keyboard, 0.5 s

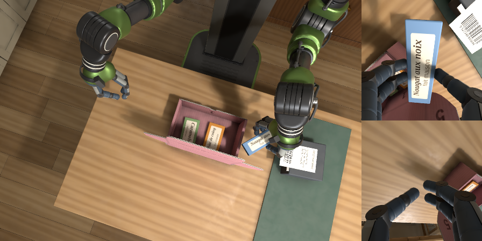R -193 777 236, 29 92 -26, 92 -20 35, 6, tips 0 -12 146, 12 11 146, -12 11 147. L 255 788 96, -13 99 0, 46 6 -89, 37, tips 0 26 144, 12 -29 146, -12 -27 147. Base. Camera 933, 0 98 19, 100 0 0

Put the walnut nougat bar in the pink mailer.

R> x1 L> a110 f10 w25 k1 e10 l1 x15 middle 0 1 0
